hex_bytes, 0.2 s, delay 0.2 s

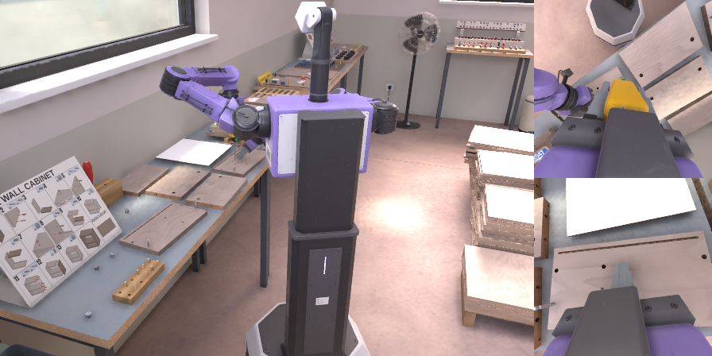R -117 827 2033, -64 73 23, 33 0 94, 0. L -127 640 1880, 12 96 -24, -90 0 -44, 46. Base. Camera 1663, 0 42 91, 100 -1 0

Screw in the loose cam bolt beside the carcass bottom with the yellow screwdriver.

800800800800800800FFF7E38067F88008008009CE800800800
